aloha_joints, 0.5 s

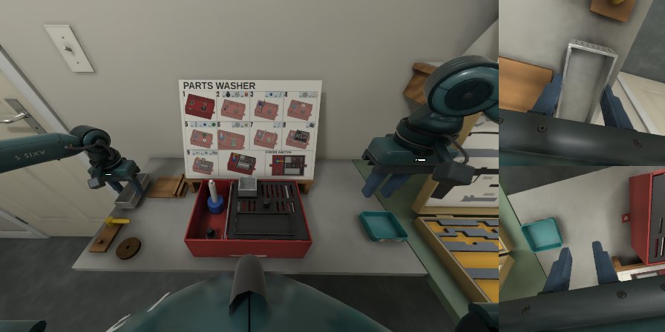R joints 116 69 -100 127 106 -96 59, 341 -270 201, 1 -1 -100, 1 100 -1, 29. L joints 98 64 -115 89 -86 72 -155, 475 399 35, 1 -1 -100, -3 100 -1, 49. Torso joints 363. Base. Head 0 42. Camera 113 0 477, 74 0 -67, 0 -100 0
[1.717, 1.113, -2.007, 1.557, -1.494, 1.256, -2.697, 0.45, 2.030, 1.209, -1.744, 2.225, 1.846, -1.680, 1.030, 0.26, 0.363, 0.000, 0.000, 0.000, 0.000, 0.734]

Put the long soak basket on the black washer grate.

[1.870, 1.162, -1.947, 1.884, -1.488, 1.434, -2.158, 0.36, 2.030, 1.210, -1.744, 2.226, 1.845, -1.679, 1.030, 0.26, 0.363, 0.000, 0.000, 0.000, 0.000, 0.734]
